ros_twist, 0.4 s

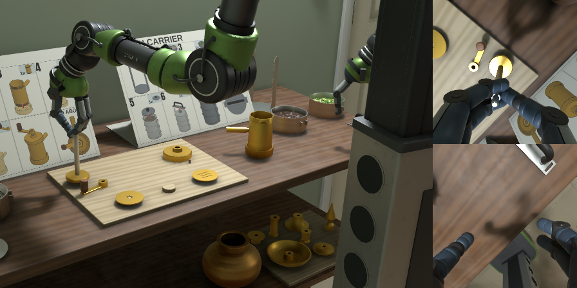R 474 -340 105, -1 0 -100, -56 -83 0, 79, tips 0 -49 146, 12 48 147, -12 48 146. L 525 447 144, 0 0 -100, 72 69 0, 0, tips 0 3 143, 12 -3 144, -12 -3 145. Base. Camera -805 758 700, 81 -42 -40, -45 -89 4

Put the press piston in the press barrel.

right_twist: {linear: {x: 0.000, y: 0.000, z: 0.000}, angular: {x: 0.00, y: 0.00, z: 0.00}}
right_gripper: {position: 0.080}
right_thumb: {thumb_x: 0.000, thumb_y: 0.000, thumb_z: 0.000}
right_index: {index_x: 0.000, index_y: 0.000, index_z: 0.000}
right_middle: {middle_x: 0.000, middle_y: 0.000, middle_z: 0.000}
left_twist: {linear: {x: 0.004, y: -0.168, z: 0.101}, angular: {x: 0.00, y: 0.00, z: 0.00}}
left_gripper: {position: 0.000}
left_thumb: {thumb_x: 0.000, thumb_y: -0.017, thumb_z: -0.011}
left_index: {index_x: 0.000, index_y: 0.011, index_z: -0.007}
left_middle: {middle_x: 0.000, middle_y: 0.013, middle_z: -0.007}
cmd_vel: {linear: {x: 0.000, y: 0.000}, angular: {z: 0.000}}
